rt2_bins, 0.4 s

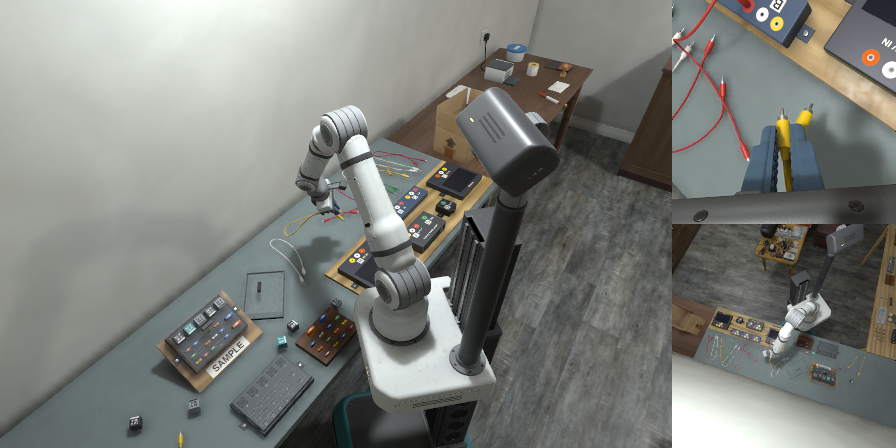R 149 -515 182, -41 -25 -88, 11 94 -32, 9. Base. Camera 314 731 1279, -9 -73 -68, -99 16 -4

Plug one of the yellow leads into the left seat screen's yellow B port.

0 120 150 154 102 88 147 255 128 128 128
